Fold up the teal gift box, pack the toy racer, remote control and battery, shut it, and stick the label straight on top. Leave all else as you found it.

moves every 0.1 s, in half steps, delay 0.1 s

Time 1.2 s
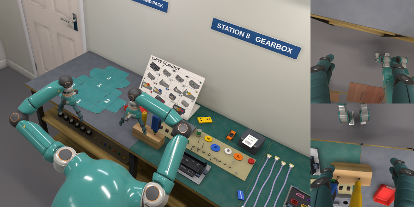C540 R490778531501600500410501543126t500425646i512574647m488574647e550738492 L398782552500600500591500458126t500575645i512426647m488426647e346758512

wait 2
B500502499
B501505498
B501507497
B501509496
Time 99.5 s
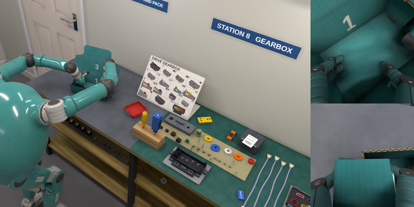C540 R433809630487589457405500530030t500475629i512520630m488524630e448750582 L400811652532590529558505419084t500551645i512450647m488450647e309760652

Rt500507497i500496499m500495499
Rt500508496
hold
hold
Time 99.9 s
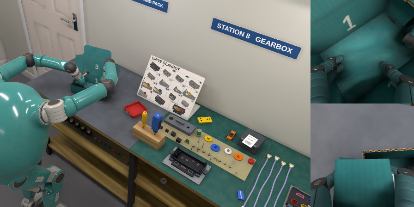C540 R433809630487589457404500529026t500476630i512517629m488521629e448750582 L400811652532590529558505419084t500551645i512450647m488450647e309760652

Rt500509495i500499499m500496499
Lt500495501
Rt500510494i500498499
hold
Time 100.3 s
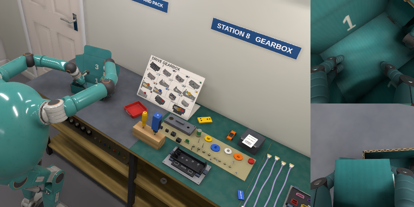C540 R433809630487589457404500529025t500476630i512516628m488521629e448750582 L400811652532590529558505419084t500551645i512450647m488450647e309760652

Lm500512501
Rt500511494i500498500m500495499 Lt500496500
hold
R499504501t500512493m500495499
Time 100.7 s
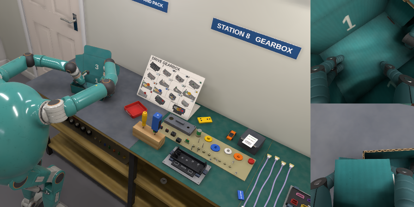C540 R433809630487589457404500529024t500476629i512514628m488520629e448750582 L400811652532591528558505419084t500551646i512450647m488449647e309760652

Lt500496500
Rt500514492i500498499m500495499
hold
hold
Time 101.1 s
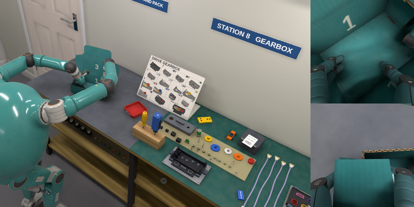C540 R433809630487589457404501529023t500477629i512514628m488519628e448750582 L400811652532591528558505419084t500551645i512450647m488450647e309760652

Rt500515491i500498499m500495499
R501504501t500510495i500499500m500497500
R504502501501500504500t500502499i500500501m500499500 Lt500496500
R507500502503500506500t500499500i500502500m500501500 Lm500512501
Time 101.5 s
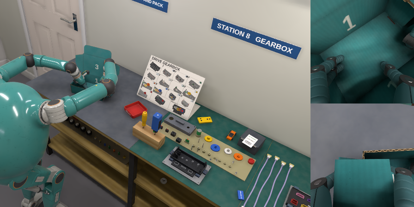C540 R433809630488590457404501529022t500477630i512513627m488519628e448750582 L400811652532591529558505419084t500551645i512450647m488450647e309760652

R506498503503502506500t500497500i500503500m500503500
R501496504503502506500t500497500i500504500m500504500
R497494506503502506500t500495500i500509501m500507501
R496490507506502506500t500489502i500518507m500518509
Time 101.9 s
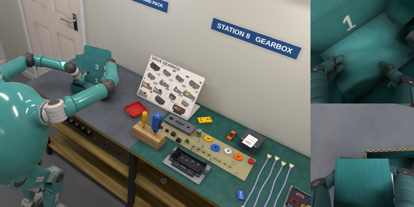C540 R434808630485590459404497529029t500473630i512516628m488521629e449750580 L400811652532590529558505419084t500551645i512450647m488450647e309760652

R497484508508500509500t500485507i500518509m500521512
R500482508510500510500t500487507i500514508m500519510
R501490507m500509505 Lt500496501
Rt500501501m500497499
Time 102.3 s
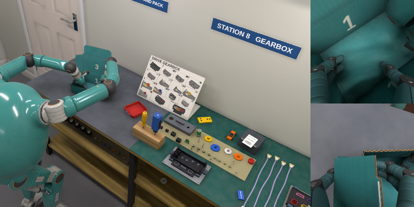C540 R433805632479591465405490529063t500458637i512535636m488542640e451749578 L400811652532590529558505419084t500551645i512450647m488450646e309760652

Rt500505499m500493497
hold
R499494504503500503500t500500504i500507508m500503507
R490474510512502513500t500490507i500514508m500509507
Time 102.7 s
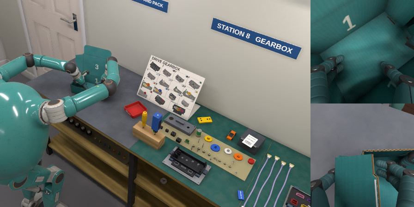C540 R433804632479591465405489529061t500460637i512537638m488539639e451749578 L400811652532590529558505419084t500551646i512450647m488449647e309760652

R486462514521502519500t500482508i500518507m500516506
R491472511519502517500t500481504m500513502
R496484507515504516500t500484502m500509501e520496475
R499488504514504520500t500490500e520498475
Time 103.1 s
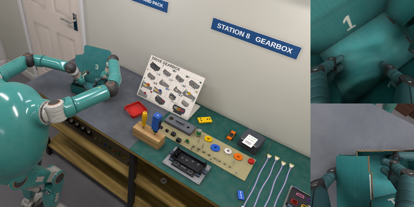C540 R430798634468592478407474527099t500440646i512556647m488555647e455748573 L400811652532590529558505419084t500551646i512450647m488449647e309761652

R499484504515504524500t500496500
R500484503515502524500t500501500
R501486501515504524500t500503500 Lt500497500
R503486503515504524500t500504500
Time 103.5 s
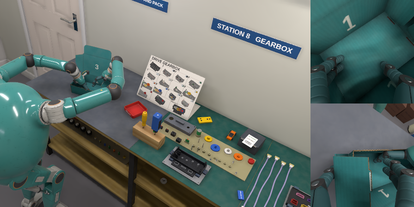C540 R429794635452587489414456526106t500434646i512557647m488557647e460749566 L400811652532590529558505419084t500551646i512450647m488449647e309761652

R503486503515504527500t500505500
R503488503515506527500t500505500
R506490500515506527500t500505500
R507490499516506529500t500505500
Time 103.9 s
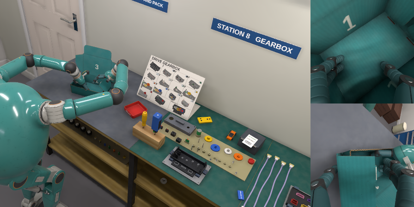C540 R429791635438579499423440523103t500437646i512557647m488557647e462752562 L400811652532590529558505419084t500551645i512450647m488450646e309761652

R511492497515506530500t500505500
R511494497514506531500t500505500e512518472
R514494497515508533500
R516496496515508533500t500504500
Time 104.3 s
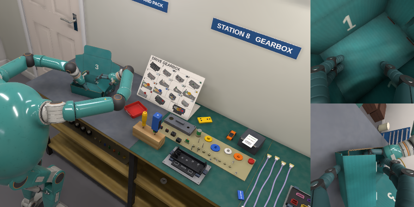C540 R431788634421560512442421518099t500441645i512557647m488557647e466757553 L400811652532590529558505419084t500551645i512450647m488450646e309761652

R518498496515508533500
R518500496514508534500
R516502496511506528500e499546482
R507502499507504516500t500501501
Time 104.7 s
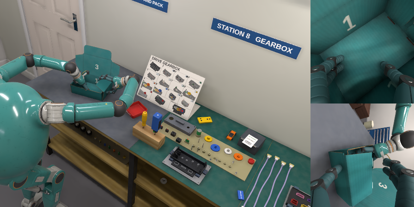C540 R434787633411541521461409512097t500443645i512557647m488557647e467763549 L400811652532590529558505419084t500551645i512450647m488450646e309761652

hold
hold
hold
Rt500501500 Lt500497501
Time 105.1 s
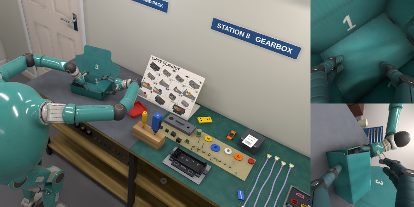C540 R434786633409534524467406509097t500442646i512557647m488557647e467767547 L400811652532590529558505419084t500551645i512450647m488450646e309761652

R499506501t500508500i500493500m500492500
R496512499499500499500t500512500i500489500m500488500
R496514499497500497500i500489500m500489500e500510497
R500512500499500496500i500489495m500488494e499512499
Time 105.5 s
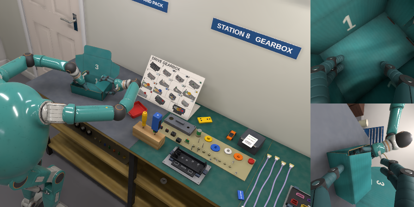C540 R434788632410536524466407510080t500451646i512548647m488547647e467768547 L400811652532590529558505419084t500551646i512450647m488450646e309761652

R499508501497500494500t500505499i500489490m500488489e499508501
R499508501496500493500t500505496i500487484m500487485
R499508501497500491500t500507493i500491488m500497493
R500508503497500491500t500509489i500497493m500497494 Lt500498500
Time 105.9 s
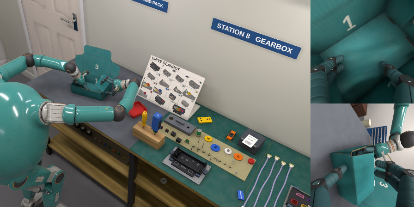C540 R433790632412541523461409512058t500457642i512532632m488532633e467768547 L400811652532590529558505419084t500551646i512450647m488450646e309761652

R501506504497500491500t500511490i500502500m500501500
R501506504497500491500t500509499i500500502m500498500
R500508503496498490500t500500506i500499501
R500508503495496489500t500499504i500496498m500496497
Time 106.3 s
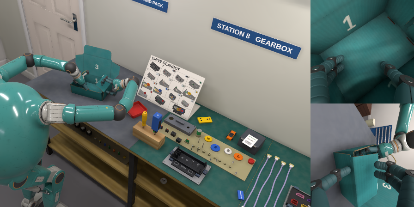C540 R434791632414547522455412513049t500467636i512532632m488532633e467767547 L400811652532590529558505419084t500552645i512450647m488450646e309761652

R497510503493496487500t500499501
R497508503492496486500t500501498i500497498m500497498
R493512504490496481500t500503495i500496499m500497499 Lm500512501
R484518507489494477500m500497500 Lt500498501
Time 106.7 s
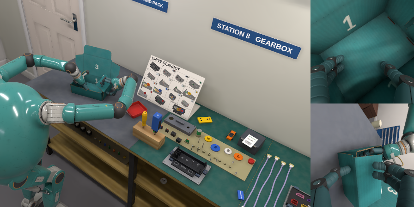C540 R433793632419556517446417516046t500465637i512529630m488528630e467765549 L400811652532590529558505419084t500552645i512450647m488450646e309761652

R480522508488492476500t500503496i500497500m500497500
R481520507485492473500t500502494i500504501m500504501
R490516504486494477500t500501495
Rt500500496m500505501
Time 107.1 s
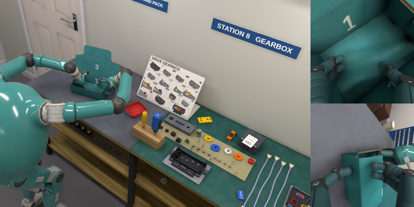C540 R430797633431572507431431520042t500469630i512528630m488528630e465762555 L400811652532590529558505419084t500552646i512450647m488450646e309761652

Rt500500499
Rt500500501m500502500
hold
hold
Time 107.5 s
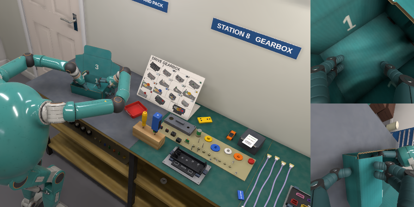C540 R430797633432573506429433521045t500469629i512530631m488532631e465761556 L400811652532590529558505419084t500552646i512450647m488450646e309761652

Lt500498500
hold
R500508503492498486500t500501500i500495500
R497520500477492461500e482466542
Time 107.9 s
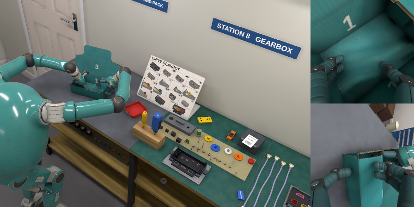C540 R430797633433574505428434521046t500469629i512530631m488532630e465761556 L400811652532590529558505419084t500552645i512450647m488450646e309761652

R497528500464490446500i500495500
R499532501460490441500t500504499i500498499m500497499
R503538500461492446500 Lm500511502
R506538500464494454500t500504499i500499499m500496499
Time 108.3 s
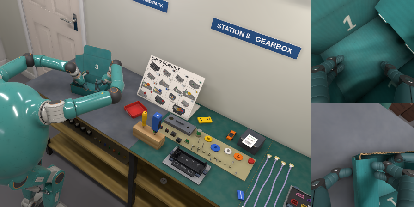C540 R430804632470592477407477528039t500472629i512526630m488531630e456754572 L400811652532590529558505419084t500552645i512450647m488450646e309760652

R508540500468496467500e452496554
R508536500472498480500m500498500e455496549
R508528500479500490500t500501500i500498500e465498536
R510520499489500494500t500501500m500498500
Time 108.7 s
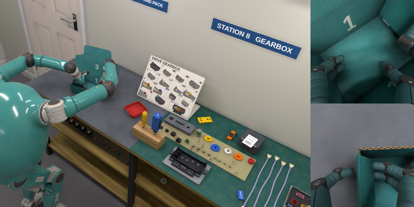C540 R432810632485590459404498529037t500474628i512526629m488530629e448753581 L400811652532590529558506419084t500552645i512450647m488450647e309760652

R511512497t500502500i500497500m500497500
Ri500496500m500497500 Lm500510501
R507506499t500502499
Rt500503499i500494499m500495499
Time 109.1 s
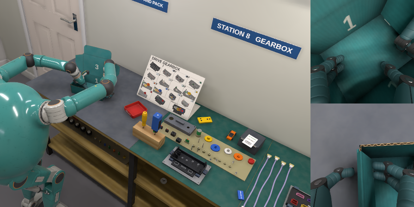C540 R433812631487589456404500529035t500476628i512527630m488529630e446753583 L400811652532590529558506419084t500552645i512450647m488450647e309761652

R506504500t500503499m500495499
R506500500t500503499i500493498m500494499 Lm500509501
Rt500503499m500494499
R506498500t500503499i500492498m500494499
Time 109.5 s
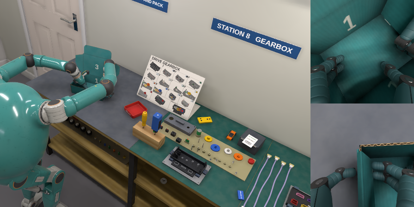C540 R433812631487589456404501529031t500479627i512526630m488528630e446753583 L400811652532590529558505419084t500552645i512450647m488450646e309761652

Rt500503500i500492498m500493499 Lt500497501
R507498499t500503500i500491498m500492498
Rt500503499i500491497m500492497
Rt500504499i500490497m500491497
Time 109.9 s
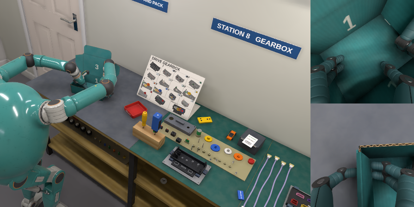C540 R432811631487589456404501529025t500482627i512523630m488526630e446753583 L400811652532590528558505419084t500552646i512450647m488450646e309761652

Rt500504499m500491497
Rt500504499i500489496m500490497
Rt500504499i500489496m500490497
R508500500i500488495m500490496 Lt500497500m500509502
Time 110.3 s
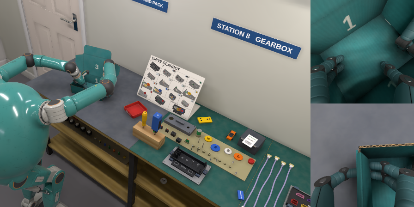C540 R432811631487589456404501529018t500487626i512521630m488523630e446753583 L400811652532590528558505419084t500552646i512450647m488450646e309761652

Rt500504498i500488495m500489496
Rt500505498i500488495m500489496
Rt500506498i500487495m500489496
Rt500507497m500489495
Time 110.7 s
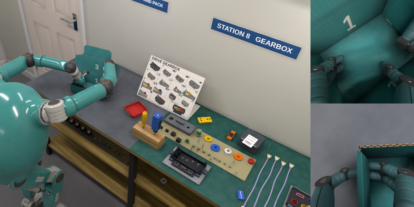C540 R432811631487589456404501529013t500488626i512518631m488520630e446753583 L400811652532590529558505419084t500552646i512450647m488450647e309761652

Rt500507497i500486494m500488495
Rt500508496i500486493
Rt500508496i500485493m500488495
Rt500509495i500485492m500488494 Lm500508501
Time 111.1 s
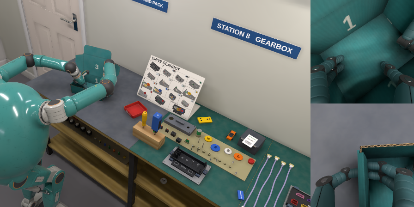C540 R433811631487589456404501529011t500489626i512517631m488518630e446753583 L400811652532590529558505419084t500552646i512450647m488450647e309761652

Rt500510495i500484492m500487494 Lt500498500
Ri500484491m500487493
Rt500510494m500487493
Ri500484491m500487493
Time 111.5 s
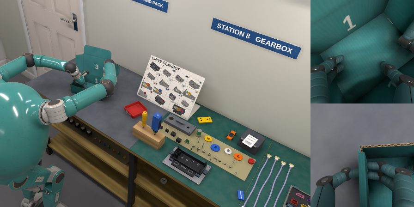C540 R433811631488589456404501529009t500490626i512516631m488517630e446753583 L400811652532590528558505419084t500552646i512450647m488450646e309761652

hold
hold
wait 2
Lt500497500m500507502
hold
